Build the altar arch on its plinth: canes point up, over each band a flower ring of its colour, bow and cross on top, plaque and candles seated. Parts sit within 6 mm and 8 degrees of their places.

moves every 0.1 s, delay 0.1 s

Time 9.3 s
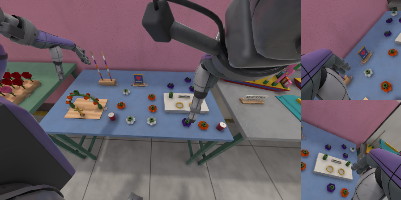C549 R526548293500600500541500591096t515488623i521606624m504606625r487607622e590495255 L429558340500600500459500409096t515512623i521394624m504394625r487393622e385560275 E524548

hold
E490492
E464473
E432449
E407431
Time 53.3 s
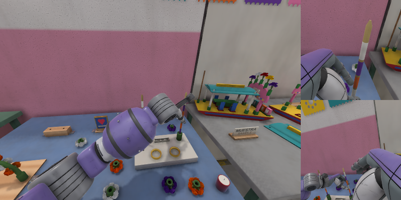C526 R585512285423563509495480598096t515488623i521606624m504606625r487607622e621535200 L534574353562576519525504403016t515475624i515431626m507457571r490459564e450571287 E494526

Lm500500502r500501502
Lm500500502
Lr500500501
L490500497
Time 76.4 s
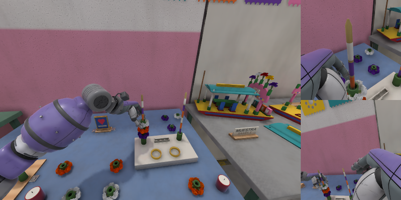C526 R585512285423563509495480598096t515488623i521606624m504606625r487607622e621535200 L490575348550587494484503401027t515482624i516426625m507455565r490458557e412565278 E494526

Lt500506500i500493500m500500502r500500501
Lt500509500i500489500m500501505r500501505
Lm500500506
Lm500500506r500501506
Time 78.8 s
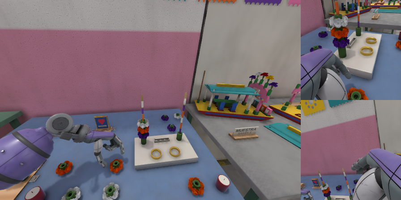C526 R585512285423563509495480598096t515488623i521606624m504606625r487607622e621535200 L463599323537586466429502429040t515491624i515416625m507456574r490460566e396574258 E494526

L502522498t500495500i500505500
L502519498
L502511499t500496500i500505500
Lt500497500i500505500
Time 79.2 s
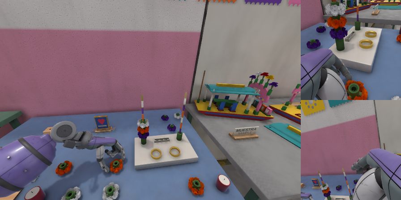C526 R585512285423563509495480598096t515488623i521606624m504606625r487607622e621535200 L464608322537586465429502429034t515487624i515420625m507456574r490460566e396577256 E494526

L500501500t500497500i500505500
Lt500496500i499505500
Lt500498500i500502500
Lt500494499i500506499m500500498r500500498
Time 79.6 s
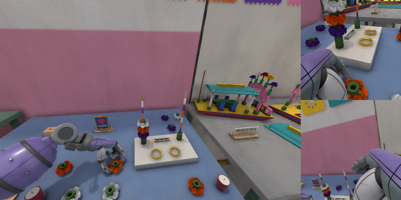C526 R585512285423563509495480598096t515488623i521606624m504606625r487607622e621535200 L464608322537586466429502429030t515485624i515425626m507456574r490460566e396577256 E494526

Lt500493499i501506499m500500497r500500497
Lt500492499i501508499m500500497
L500497501t500492499m500500497r500500497
L501484501m500500497r500500497
L502469502501499500500m500500497
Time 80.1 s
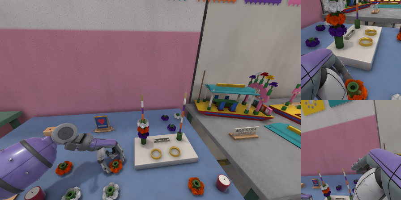C526 R585512285423563509495480598096t515488623i521606624m504606625r487607622e621535200 L464607322537586466430502429027t515483624i515426625m507456570r490460563e396576257 E494526

L505457505500498500500m500500497r500500497
L509448509500497500500
L512446511500497500500m500500497r500499498
L512446511500497500500
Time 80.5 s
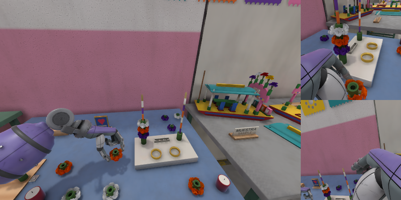C526 R585512285423563509495480598096t515488623i521606624m504606625r487607622e621535200 L467588325538587467432502427026t515483624i515427625m507456567r490460559e397568264 E494526

L512448512500496500500
L513448512500496500500r499499499e510473522
L514448513500496499500e513471523
L516449515500496499500t500493500i500507499e516470523
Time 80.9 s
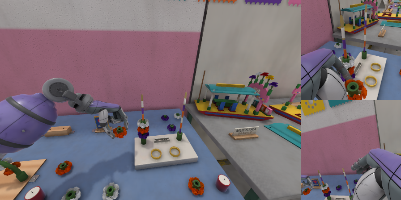C526 R585512285423563509495480598096t515488623i521606624m504606625r487607622e621535200 L472564330540587470436502423026t515482624i515427625m507456565r490458558e402557274 E494526

L517452517500496500500
L519452519500496500500
L524455523500496500500
L526463525500496500500
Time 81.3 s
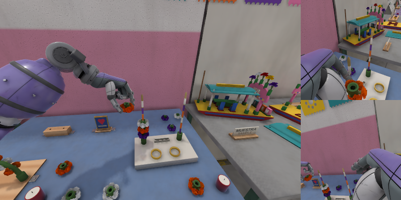C526 R585512285423563509495480598096t515488623i521606624m504606625r487607622e621535200 L480543338542586471441502419025t515482625i515428625m507456565r489458558e413543284 E494526

L525476524501497500500
L521489520501497500500
L512497512
hold
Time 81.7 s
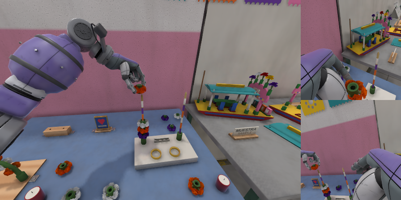C526 R585512285423563509495480598096t515488623i521606624m504606625r487607622e621535200 L490534348543586473444502417025t515481625i515428625m507456565r489458558e424535289 E494526

hold
hold
L499511500
L499524500
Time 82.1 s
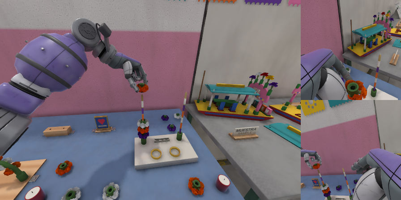C526 R585512285423563509495480598096t515488623i521606624m504606625r487607622e621535200 L491534348543586474445502417024t515481625i515428625m507456565r489458558e423537289 E494526

L498535500
L499542500
L500546500e490526493
L501548500t500495499i501505499
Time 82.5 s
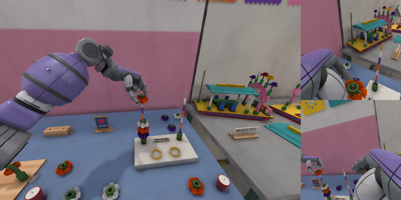C526 R585512285423563509495480598096t515488623i521606624m504606625r487607622e621535200 L490550348543586474445502417024t515481625i515428625m507456565r489458558e419548287 E494526

L500541500t500498500i500502500
L500532500t500501500i500499500
L500517500t500501500i500498500
Lt500502500i500498500
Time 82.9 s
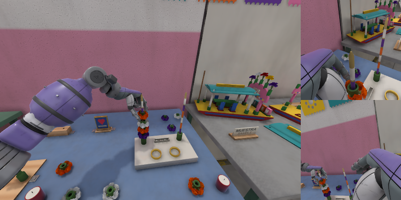C526 R585512285423563509495480598096t515488623i521606624m504606625r487607622e621535200 L490567348543586474445502417026t515482625i515427625m507456565r489458558e418556284 E494526

Lt500503500i500498500
Lt500505500i500494500m500500502r500500501
L500500500t500510500i500489500m500501505r500501504
Lt500507500m500500506r500501505
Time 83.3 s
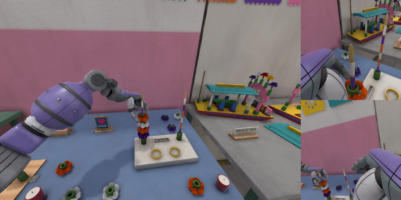C526 R585512285423563509495480598096t515488623i521606624m504606625r487607622e621535200 L490567348543586474445502417032t515486625i515422625m507456566r489458558e418556284 E494526

Lm500500506r500501505
Lm500500505r501501504
L491498505
L480495513t500499500i500501500r500500502
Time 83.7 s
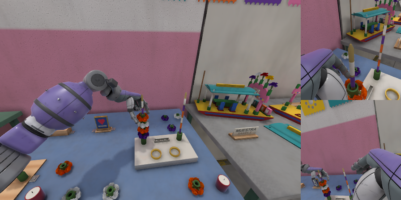C526 R585512285423563509495480598096t515488623i521606624m504606625r487607622e621535200 L490567348543586474445502417042t515492625i515415625m507457573r490460564e418556284 E494526

L478500519499498499500t500496500i500504500
L484512520499494498500t500501500i500501500r500500501
L493522521499490496500t501500500
L501529522499486495500
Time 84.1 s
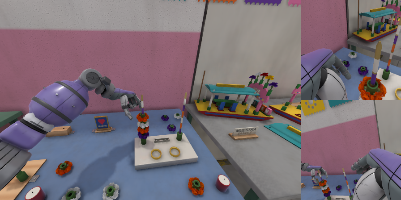C526 R585512285423563509495480598096t515488623i521606624m504606625r487607622e621535200 L482569356547585475450503414039t515491625i515417625m507457574r490460566e418557285 E494526

L505532523498483494500t500499500
L506532523498482493500
L506531523499483493500
L505531523499483494500e508514498
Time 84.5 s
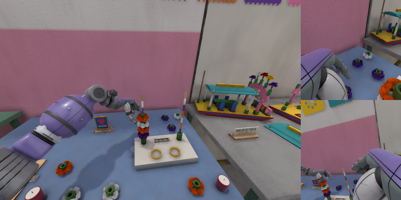C526 R585512285423563509495480598096t515488623i521606624m504606625r487607622e621535200 L485583367559579486473503404040t515491625i515416625m507457574r490460566e422565283 E494526

L505530523498483494500e509512499
L505530523498483493500
L505527520499485494500
L504519515500488496500
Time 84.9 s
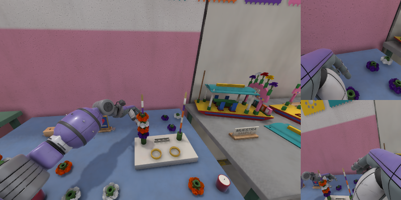C526 R585511285423563509495479598096t515488623i521606624m504606625r487607622e621535200 L487595377569573499497502400039t515491625i515416625m507457574r490460566e427570283 E494526

L502512508500493498500
L501504503
L500501501500499500500
L500500500
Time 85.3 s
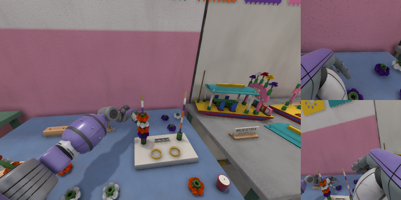C526 R585512285423563509495480598096t515488623i521606624m504606625r487607622e621535200 L488599381570571505506502400039t515491625i515416625m507457574r490460566e429571284 E494526

hold
hold
L501507500
L502516500i500501500
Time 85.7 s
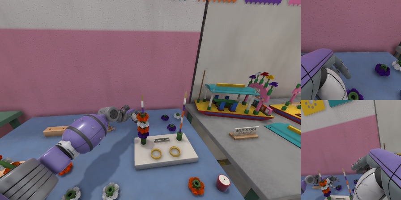C526 R585512285423563509495480598096t515488623i521606624m504606625r487607622e621535200 L488599381570571506506502400039t515491625i515416625m507457574r490460566e429572283 E494526

L503521500t500496500i500505500
L504520500
L503513500i500505500
Lt500497500i500505500
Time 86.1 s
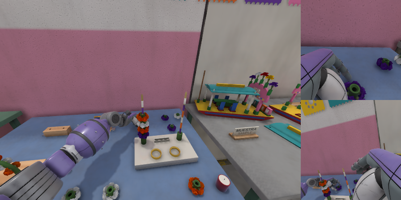C526 R585512285423563509495480598096t515488623i521606624m504606625r487607622e621535200 L490608381570571505506501400034t515488625i515420625m507457574r490460566e432574283 E494526

Lt500497500i500505500
Lt500496500i500505500
Lt501497500i501503500
Lt501493499i501507499m500500497r500500497
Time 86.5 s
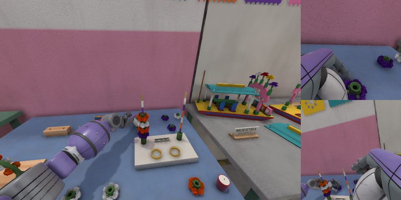C526 R585512285423563509495480598096t515488623i521606624m504606625r487607622e621535200 L490608381570571506506502400031t515486625i515424626m507457574r490460566e432575283 E494526

hold
Lt500492499i500508499m500500497r500500497
Lm500500497r500500497
L499489500i501508499m500500497r500500497
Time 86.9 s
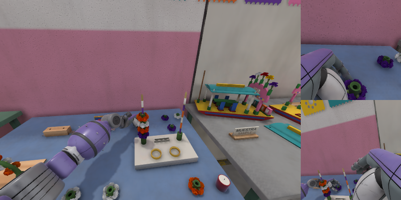C526 R585512285423563509495480598096t515488623i521606624m504606625r487607622e621535200 L490608381570571506506502400029t515485624i515425625m507457570r490460562e432574283 E494526

L499474500m500500497r500500497
L496460500500498500500
L492452499500496500500t501492499m500500497r500499498e482482502
L491446497500494500500e480479502
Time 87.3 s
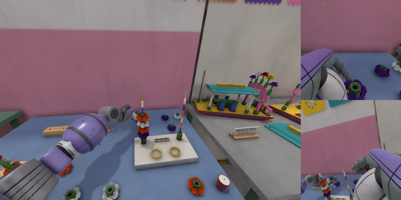C526 R585512285423563509495480598096t515488623i521606624m504606625r487607622e621535200 L488593381570571508510502400028t515484624i515426625m507457567r490460559e427569284 E494526

L492446496500494500500e484479502
L496445494500493500500t501494500m500499499r500499499e488480502
L501446492500493500500e492479504
L508448489500493500500e497479505
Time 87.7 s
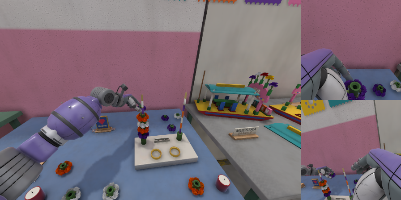C526 R585512285423563509495480598096t515488623i521606624m504606625r487607622e621535200 L486569378569571516520502402028t515484624i515426625m507456565r490458558e421560285 E494526

L516450486500492500500t501492499i501508499e503479507
L524454484500492500500e509479509
L531459481500493500500e514480510
L537464479500494500500e519482510
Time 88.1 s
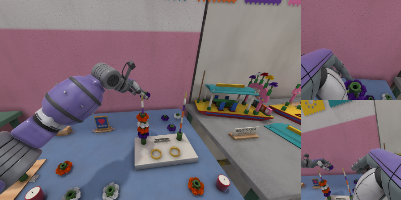C526 R585512285423563509495480598096t515488623i521606624m504606625r487607622e621535200 L495549372566571524532502405027t515483624i516426625m507456565r490458558e424551288 E494526

L542470478500494500500e525482511
L545477478499495500500e529483510
L547481478499495500500e533484509
L549485477500496500500e536485508
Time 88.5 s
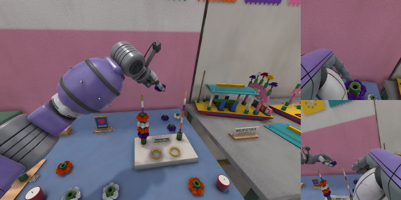C526 R585512285423563509495480598096t515488623i521606624m504606625r487607622e621535200 L514538362564571529540502408026t515482624i516427625m507456565r490458558e437544293 E494526

L548490478500496500500e537486506
L542493481500497500500
L533495485500498500500e525489501
L519498492e512490500
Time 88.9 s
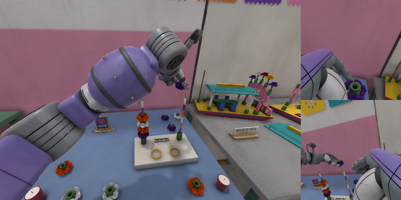C526 R585512285423563509495480598096t515488623i521606624m504606625r487607622e621535200 L532534354563571532544502410026t515482624i516427625m507456565r490458558e451539294 E494526

L507500497
hold
L500500500
hold
L500508500
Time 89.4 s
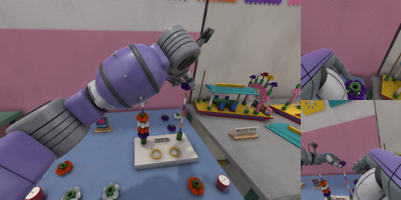C526 R585512285423563509495480598096t515488623i521606624m504606625r487607622e621535200 L534534353563571532544502410026t515482624i516427625m507456565r490458558e452537294 E494526

L501520500
L501532500
L500542500
L499547501e491528497
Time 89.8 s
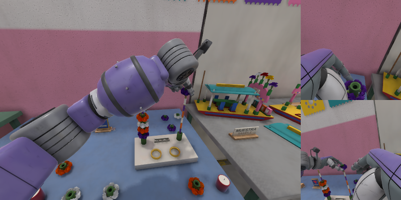C526 R585512285423563509495480598096t515488623i521606624m504606625r487607622e621535200 L535545353563571532544502410026t515482624i516427625m507456565r490458558e450546294 E494526

L500549500e491527496
L500551500e493528495
L500551500e495528493
L500552500e496528492
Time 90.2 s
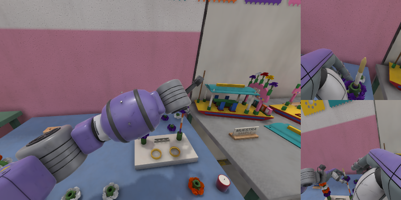C526 R585512285423563509495479598096t515488623i521606624m504606625r487607622e621535200 L534566353563571532544502410026t515482624i516427625m507456565r490458558e447558291 E494526

L500552500t502494499i500506499e497527491
L500546500t501497500i500503500e498523492
L500535500t500501500i500499500e499518493
L500522500e500511496
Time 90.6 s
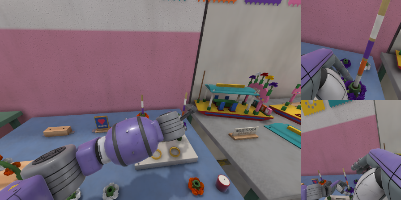C526 R585512285423563509495480598096t515488623i521606624m504606625r487607622e621535200 L535587353563571532544502410027t516482624i515426626m507456565r490458558e446569288 E494526

L500508500t499502500i500498500
Lt499502500i500498500
Lt500504500i500496500
Lt500509500i500490500m500501504r500501504
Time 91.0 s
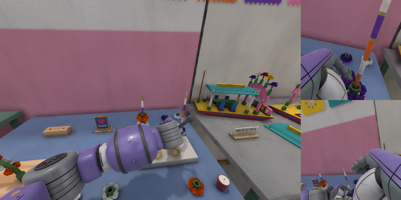C526 R585512285423563509495480598096t515488623i521606624m504606625r487607622e621535200 L535591353563571532544502410030t515485624i515424626m507456565r490458558e446569288 E494526

Lt500507500m500500506r500501505
Lm500501507r500501506
Lm499500505r500501504
L491498496m499500503r500501503
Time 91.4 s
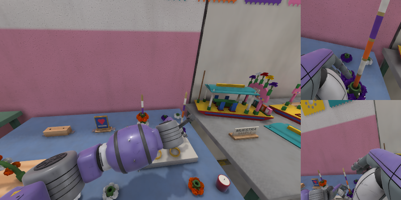C526 R585512285423563509495480598096t515488623i521606624m504606625r487607622e621535200 L535591353563571532544502410042t515492624i515415626m507457571r490459563e446569288 E494526

L479495489t500498500i500501500m500500502
L475496478500502501500t500495500i500503500r500500501
L479498466500505503500t500499500i499500500e469500494
L492504458499508506500i499500500e479499495
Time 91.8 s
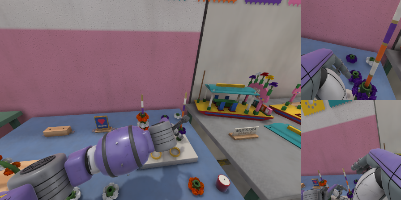C526 R585512285423563509495480598096t515488623i521606624m504606625r487607622e621535200 L527589346563571531542502409038t515490624i515416626m506457574r490460566e435570285 E494526

L507509454498511508500i500499500e493500498
L515512453497513508500e502502500
L517512452497513509500e506502501
L517512452498513509500e510501502
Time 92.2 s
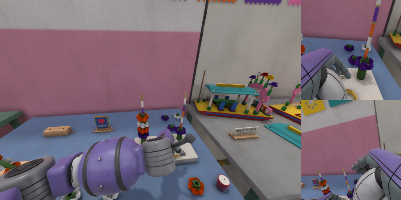C526 R585512285423563509495480598096t515488623i521606624m504606625r487607622e621535200 L529593325559579519526504404040t515491624i515415626m507457574r490460566e434571285 E494526

L517512454498513508500e513501502
L515510460498511507500e513502502
L511508469498508506500e512501502
L506505482498505503500
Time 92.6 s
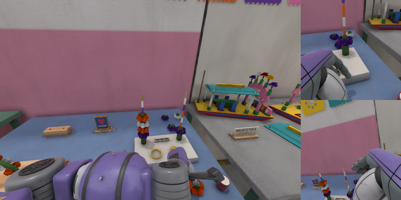C526 R585512285423563509495480598096t515488623i521606624m504606625r487607622e621535200 L535598307551585508509504400040t515491624i515415626m507457574r490460566e439572286 E494526

L503502492
hold
hold
L502509501500500501500
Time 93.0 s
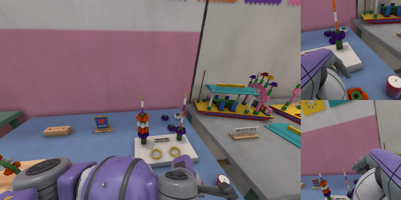C526 R585512285423563509495480598096t515488623i521606624m504606625r487607622e621535200 L536599303550586505506503400040t515491624i515415626m507457574r490460566e440572286 E494526

L503518501t500497500i500502500
L503521500t500495500i500504500
L503519500i500504500
L502511500t500496500i500505500
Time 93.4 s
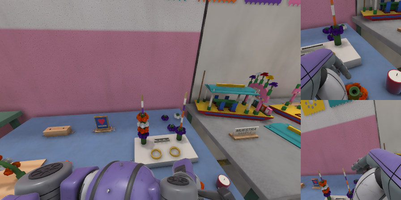C526 R585512285423563509495480598096t515488623i521606624m504606625r487607622e621535200 L537606303549587505506503400036t515488624i515418626m507457574r490460566e441576284 E494526

L501504500t500497500i500505500
Lt500497500i500505500
Lt500499500i500502500
Lt500495499i500505499m500500499r500500499
Lt501493499i501506499m500500497r500500497
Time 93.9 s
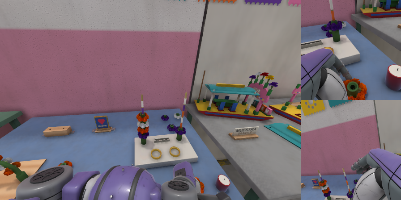C526 R585512285423563509495480598096t515488623i521606624m504606625r487607622e621535200 L538608303549587505506503400032t515486624i515422626m507457574r490460566e441577283 E494526

Lt501492499i501508499
Lm500500497r500500497
L500497500m500500497r500500497e499495503
L500485501m500500497e500489506
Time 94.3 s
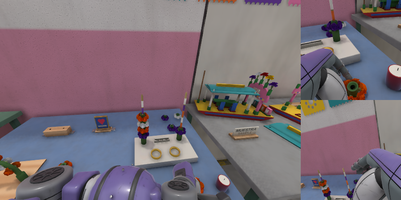C526 R585512285423563509495480598096t515488623i521606624m504606625r487607622e621535200 L538608303549587505506503400029t515484624i515424625m507457570r490460562e441576284 E494526

L500472504m500500497r500500497e502485508
L500460510t500492499m500500497e502478511
L499452516e502473512
L499451518499501500500i500507499m500499498r500499499e502472511
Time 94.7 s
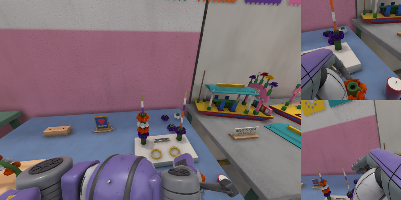C526 R585512285423563509495480598096t515488623i521606624m504606625r487607622e621535200 L538595306550587505506503400028t515483624i515424625m507457567r490460559e442567288 E494526

L499451520e502471510
L499451521e503470509
L499451522t501494500m500500499r500499499e504470508
L498452524e504470507
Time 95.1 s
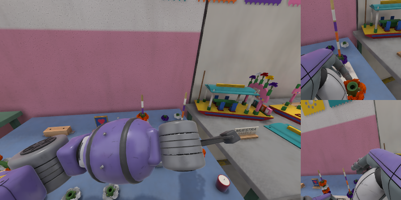C526 R585512285423563509495480598096t515488623i521606624m504606625r487607622e621535200 L537573315549587504505502400028t515483624i515424625m507456565r490459558e443554292 E494526

L498454525
L499454527t501493499i501507499
L498457529501500500500
L498458533
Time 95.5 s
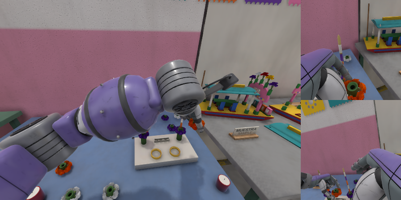C526 R585511285423563509495479598096t515488623i521606624m504606625r487607622e621535200 L537552327549587504505502400027t515482624i515425625m507456564r490458558e446542294 E494526

L498461536
L498468540e510475499
L497474544e513475499
L497485539501501499500e509478499
